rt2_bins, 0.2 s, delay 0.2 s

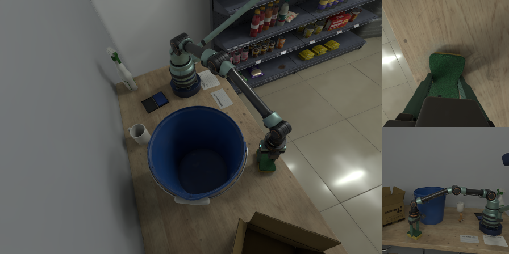R 553 222 928, 4 1 -100, -29 -96 -3, 49. Camera 758 -50 1664, -53 1 -85, 24 96 -14

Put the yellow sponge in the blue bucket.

0 127 128 155 128 126 128 105
